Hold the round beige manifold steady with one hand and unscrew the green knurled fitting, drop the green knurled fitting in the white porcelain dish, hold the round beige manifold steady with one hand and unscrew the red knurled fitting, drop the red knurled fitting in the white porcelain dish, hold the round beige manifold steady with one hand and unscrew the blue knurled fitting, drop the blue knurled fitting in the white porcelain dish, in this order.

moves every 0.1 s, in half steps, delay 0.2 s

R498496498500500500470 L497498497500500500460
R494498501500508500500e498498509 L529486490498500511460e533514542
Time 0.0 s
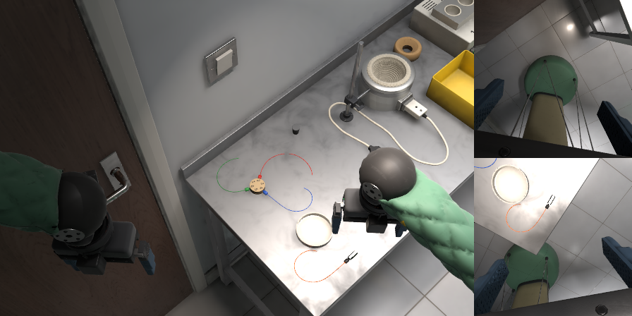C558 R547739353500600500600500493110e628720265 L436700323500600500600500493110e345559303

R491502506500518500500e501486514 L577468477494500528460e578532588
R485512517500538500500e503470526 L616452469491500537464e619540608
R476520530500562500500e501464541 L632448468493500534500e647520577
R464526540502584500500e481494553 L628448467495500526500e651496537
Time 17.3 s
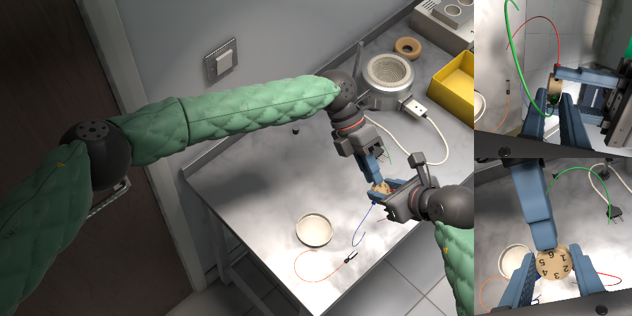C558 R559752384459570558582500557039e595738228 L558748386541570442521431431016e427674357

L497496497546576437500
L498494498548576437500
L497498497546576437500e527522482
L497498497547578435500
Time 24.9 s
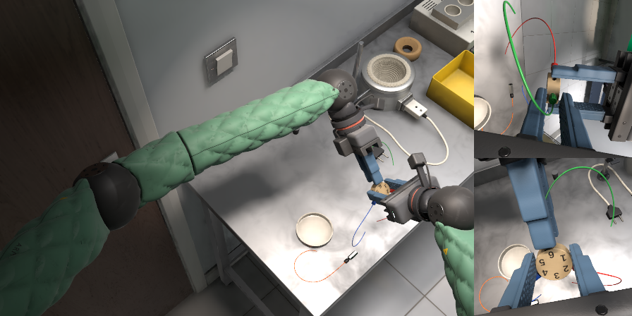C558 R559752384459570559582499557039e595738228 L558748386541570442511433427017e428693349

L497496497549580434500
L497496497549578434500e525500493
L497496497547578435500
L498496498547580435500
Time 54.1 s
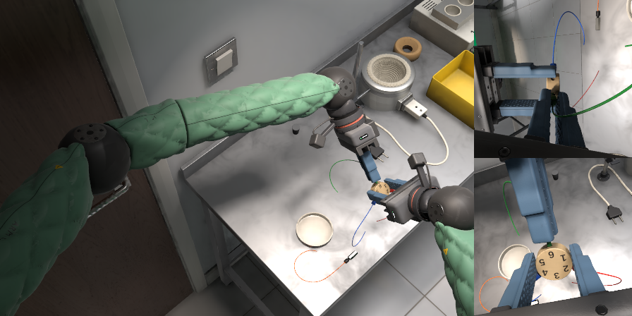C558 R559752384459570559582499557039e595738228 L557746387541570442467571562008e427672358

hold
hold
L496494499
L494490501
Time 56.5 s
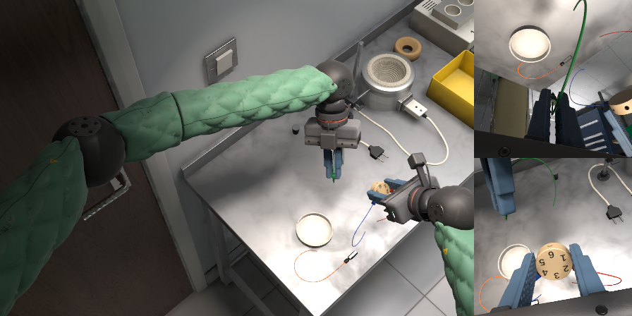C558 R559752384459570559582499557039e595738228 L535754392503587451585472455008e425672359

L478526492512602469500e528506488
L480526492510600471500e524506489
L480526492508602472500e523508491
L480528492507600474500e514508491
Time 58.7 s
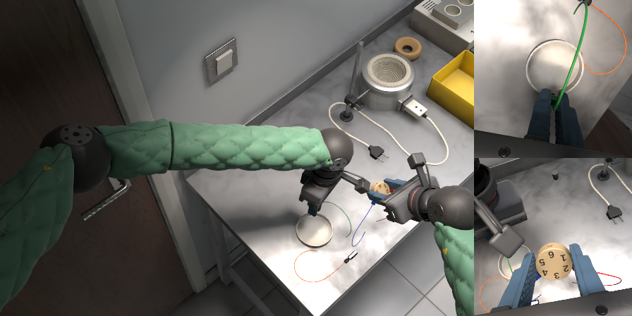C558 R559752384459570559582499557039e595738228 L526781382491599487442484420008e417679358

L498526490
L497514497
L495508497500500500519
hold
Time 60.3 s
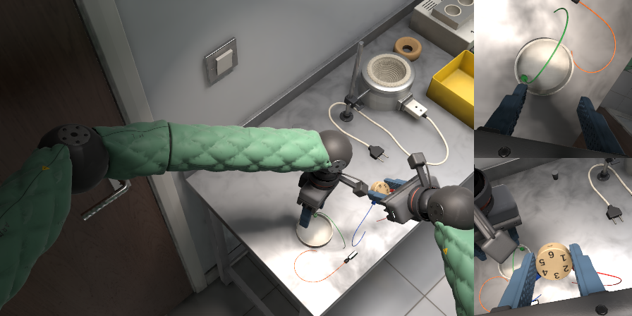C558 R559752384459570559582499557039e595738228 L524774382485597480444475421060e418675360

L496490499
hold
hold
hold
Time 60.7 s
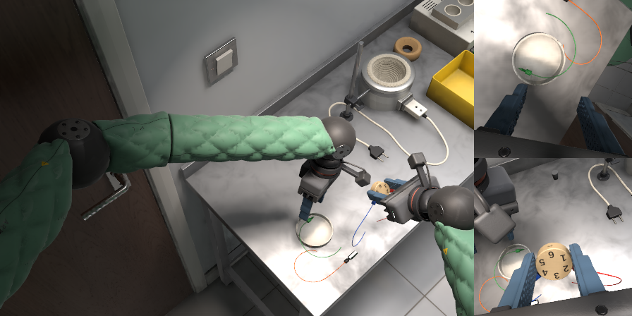C558 R559752384459570559582499557039e595738228 L524771382483596476444471422060e418675360

hold
L504488501498494502481
L512478510498484502500
L523460522497468503500
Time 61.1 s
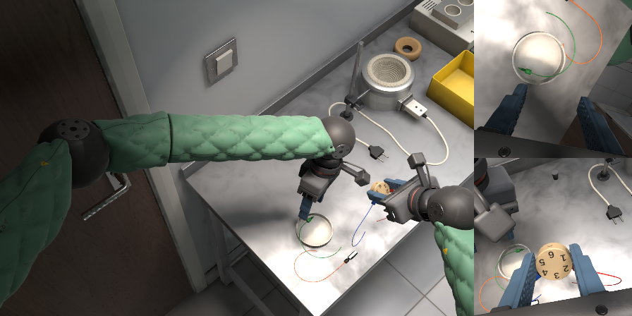C558 R559752384459570559582499557039e595738228 L524771382483596476445471422060e419674360

L533444532495454505500
L544426542493440506500e559484489
L547418547491434504500e559478489
L548412551491428504500e559478489
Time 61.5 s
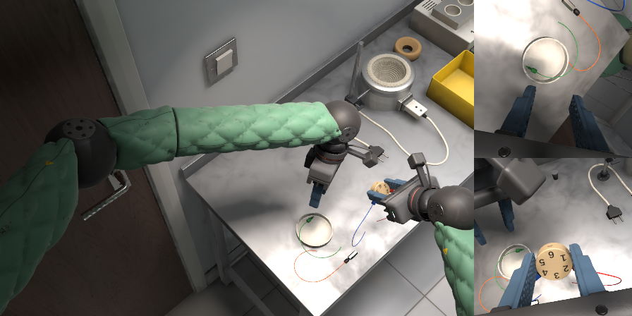C558 R559752384459570559582499557039e595738228 L530762388487594469467466412041e424672359

R495496497 L546412552489426504500e556480486
R484494501497500497500 L542410552490426502500e549478492
R469494509494498493500 L540410555490428500500e545476490
R443492520489496488500 L536410556489426498500e538472496
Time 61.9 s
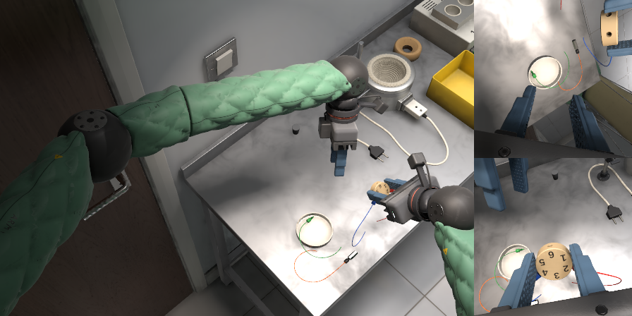C558 R559752384460570559582499557039e595738229 L540745399503591459516459410041e430666359

R420492529486494484500 L534414554489426498500
R397492536481492479500 L531410557491424498500
R384490541479490476500 L532410556491426496500
R377488545478490474500 L527416551491432496500
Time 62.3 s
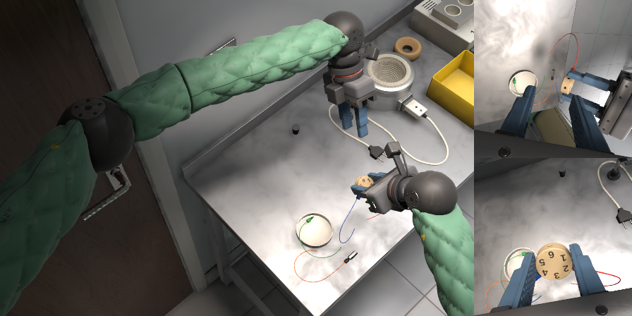C558 R547751389465578551580497560039e592739244 L549727411525588460559453434041e430659360

R381492544479490476500 L523428542493442495500e518474498
R382502542477488476500 L516446529495456497500e518476496
R388516538477488478500 L510464516497472497500
R399540536479490480500 L503482505500488498500
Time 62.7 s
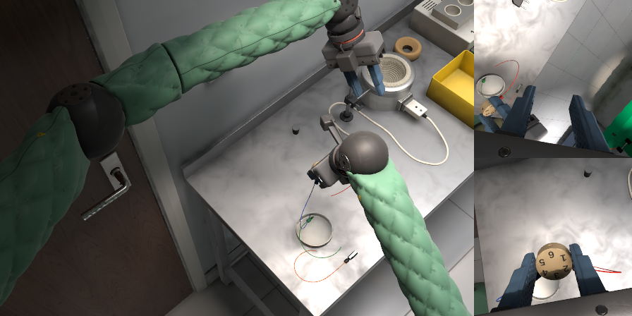C558 R522751399476590535575494566039e580739272 L555711422543585471581449470041e428653362

R407560532480492482500 L500492498
R420572529478494482500
R436574526478496482500
R454574524480496484500 L497496497
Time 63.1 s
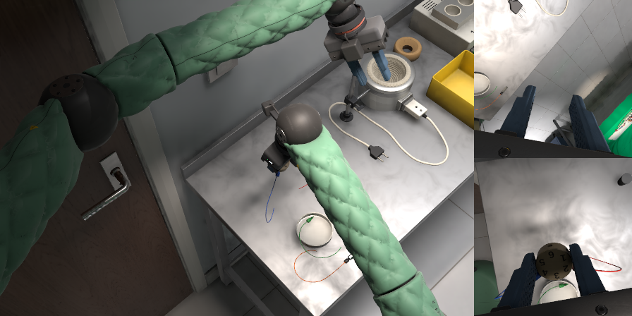C558 R502761407487597519569495572039e565738291 L556708423546585474582448477041e427652363

R463574520483498487500
R472574520488500490500
R474576520492500493500
R477572519497500495500
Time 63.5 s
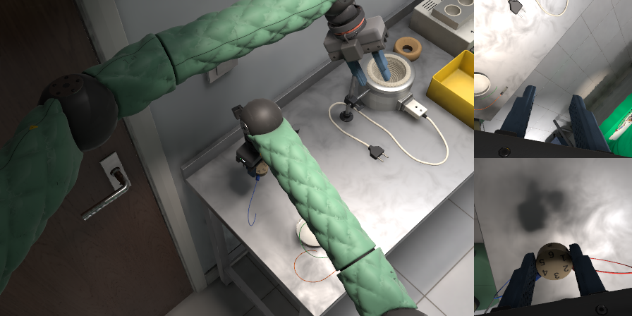C558 R493777413497600504567499574039e553737300 L556709423546585474582448477041e427652363

R479564515497500497500
R488546509
R491532504
R496518501500500500500
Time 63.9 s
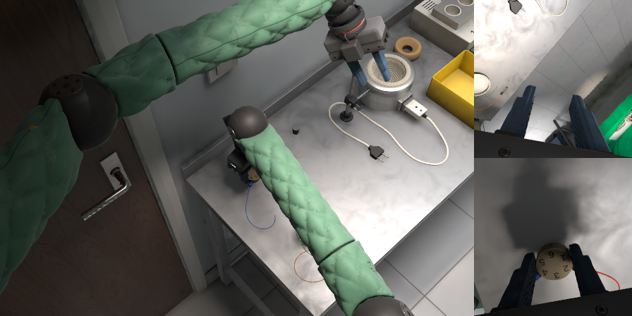C558 R489792417500600500567500574039e546737304 L556709423546585474582448477041e427652363

R498508498500500498515
hold
R500498498500500500500
hold
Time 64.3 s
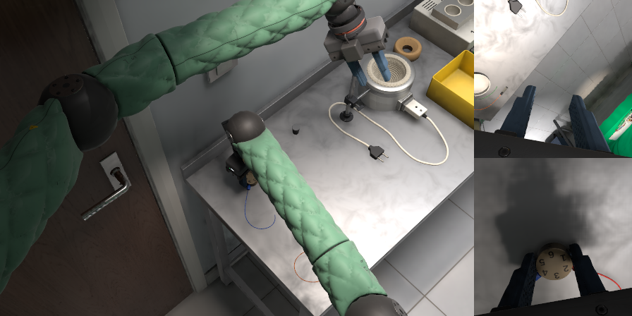C558 R488796418501600500567499574039e545738304 L556709423546585474582448477041e427652363

hold
hold
R498488498
R498480498
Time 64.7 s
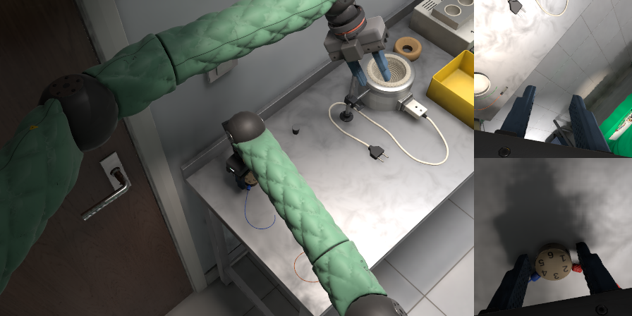C558 R488796418500600500567500574054e545738304 L556709423546585473582448477041e427652363

R498470498500494500500
R499466496500482500500
R499466496500460500500
R499474496500438500500
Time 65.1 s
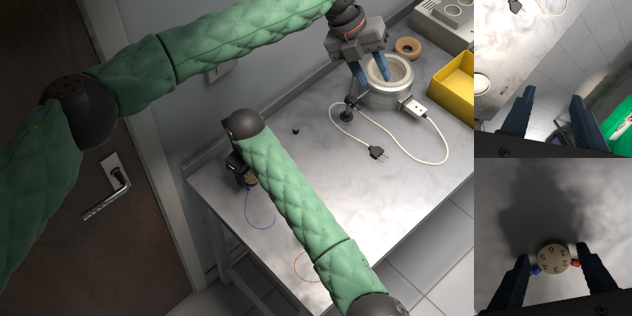C558 R488792417500600500563500578054e547736304 L556709423546585474582448477041e427652363

R499484496500418500500
R501492496500402500500
R501494496500396500500
R501496496500394500500
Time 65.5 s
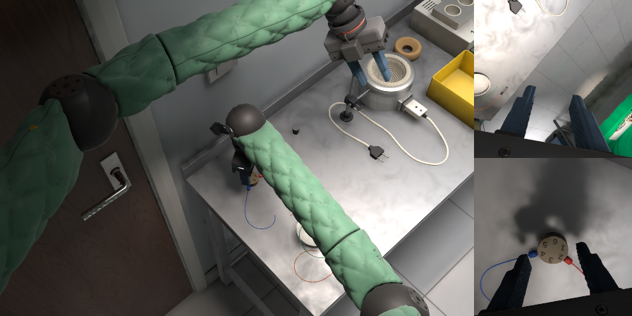C558 R489789417500600500512500599054e554730308 L556709423546585474582448477041e427652363

R501500494498400500500
R501506494498410500500
R499516494500430500500
R500522498500452500500
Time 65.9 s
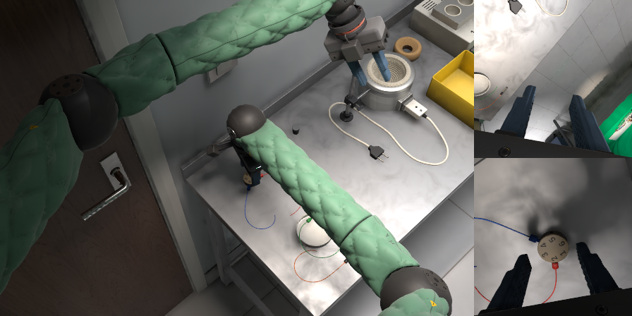C558 R489790416500600500443500582054e561723312 L556709423546585474582448477041e427652363

R499526496500474500500
R498524498
R497516497
R497508497500500500460
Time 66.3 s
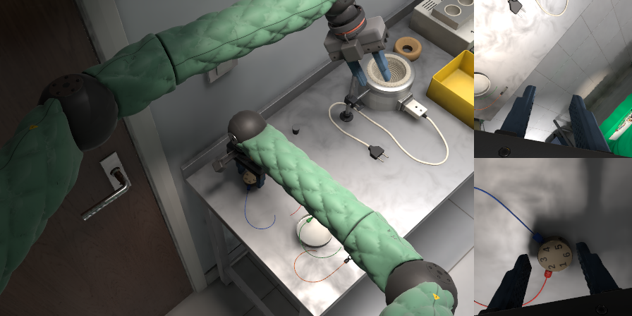C558 R490795416500600500426500567054e562722313 L556709423546585474582448477041e427652363

R498500498500500500460
R498498498500500500460
R498498498500500500490
R500498498500500500490
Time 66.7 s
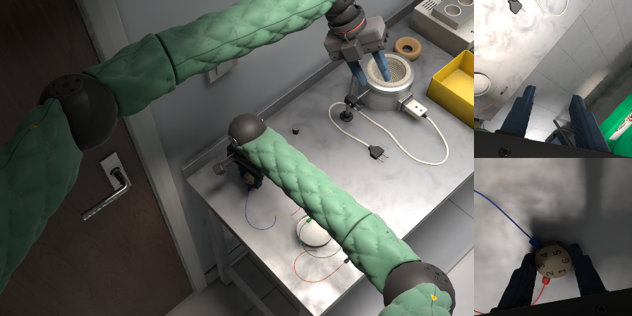C558 R489796416500600500426500567039e561722313 L556709423546585474582448477041e427652363

R500498498500500500490
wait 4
R498486498
R498468498e490498508
R498440498
R499416496
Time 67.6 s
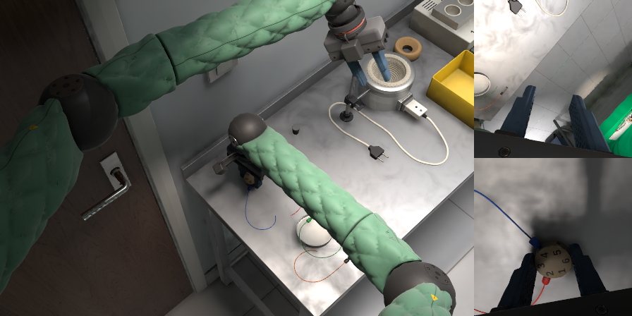C558 R489794416500600500426500567039e562722313 L556709423546585473582448477041e427652363

R503394495502496500500
R509386492504490501500
R526388486507478505500
R542400479510466508500
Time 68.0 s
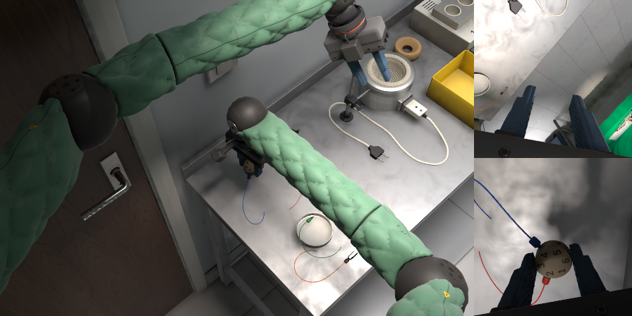C558 R491774415500600502424499565039e569717314 L556709423546585474582448477041e427652363

R563404470516454509500
R574420464522444508500
R587438459528434508500
R591460456532430505500
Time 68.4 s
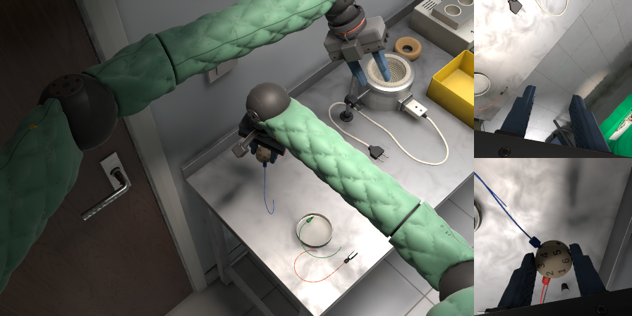C558 R503756410493599513408489537039e588708306 L556709423546585474582448477041e427652363

R600480452537426502500
R606494451543422499500 L495496495500498500500
R608502448546424496500 L495504487496498499500
R610504448549426492500 L491514477490496500500
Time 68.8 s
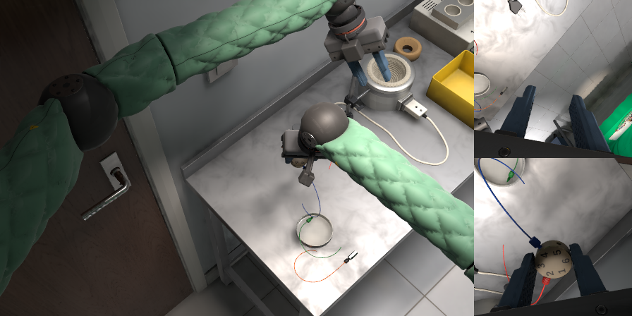C558 R523751400480593530403485482039e613698285 L556709423546585474582448477041e426652363

R610506448552428487500 L487532460478494501500
R610506450556430484500 L482546443468494503500
R597506455552438483500 L472562428460494506500
R585504459547448482500 L467570423457494511500e518562478
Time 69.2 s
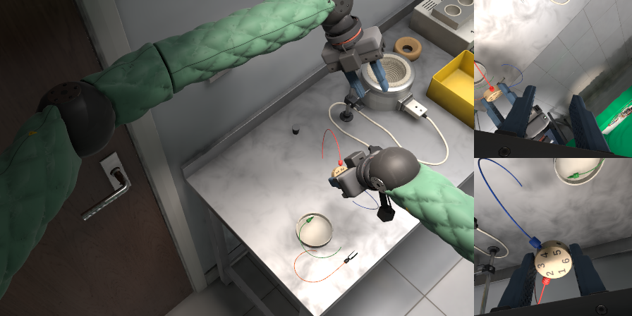C558 R545752390467581549425509434039e631684258 L554715416546581464584447488041e423659362

R557502471534466487500 L470572429464494514500e526554480
R537500482521480491500 L482566434472496512500e534548478
R516502488509490496500 L498558443481500508500
R503498495 L509546455
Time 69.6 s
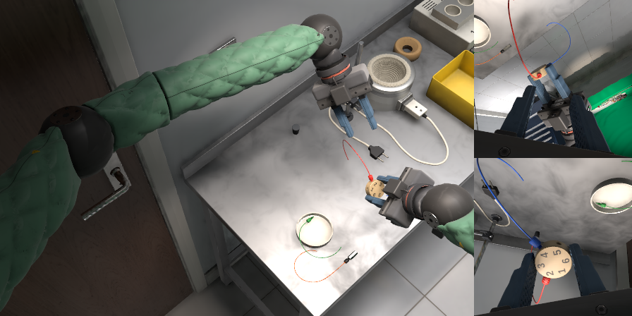C558 R559753383460571558447534422039e638672246 L549730401541573446588453505041e421671360

L513532466498500502500
L506516482
L502504489500500500500
R497496497
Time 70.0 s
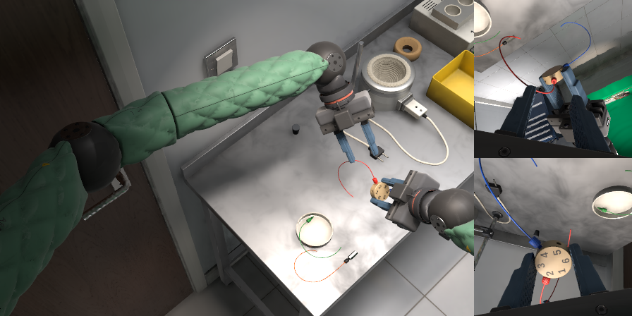C558 R560753383459570559449536422039e638671245 L552738394540572443589455506041e423676358

hold
L498496498
hold
hold
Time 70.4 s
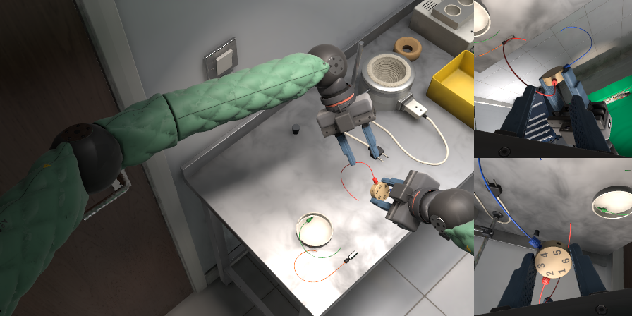C558 R560753383459570559449536422039e638671245 L552738394540572443589455506041e423676358

R495496497
R493498497
hold
hold
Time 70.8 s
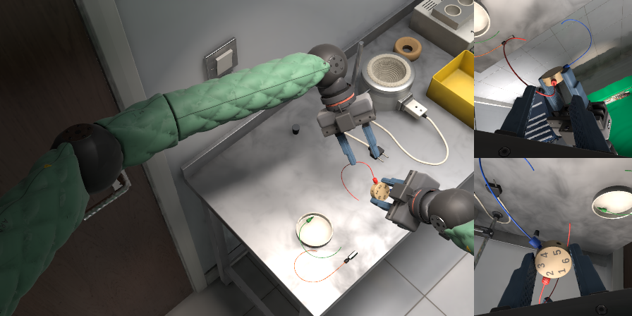C558 R560753383459570559449536422039e638671245 L552738394540572443589455506041e423676358

hold
hold
hold
hold
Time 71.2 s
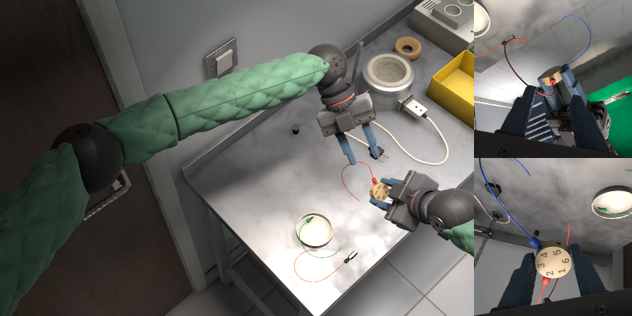C558 R560754383459570559449536422039e638672245 L552738394540572443589455506041e423676358

hold
hold
hold
hold
